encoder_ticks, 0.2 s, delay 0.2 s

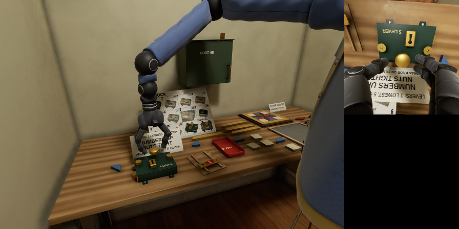R joints 105 14 -124 106 -58 6 119, 694 5 96, 0 -1 -100, 51 86 -1, 66, tips 0 -45 176, 15 44 178, -15 44 178. Torso joints 719. Base. Camera 160 427 484, 66 -68 -34, -73 -68 -5
3238,2213,634,3250,1391,2112,3404,66,0,-45,176,15,44,178,-15,44,178,719,0,0,2048

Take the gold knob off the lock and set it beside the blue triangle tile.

3224,2210,627,3244,1400,2096,3401,67,0,-45,176,15,44,178,-15,44,178,719,0,0,2048
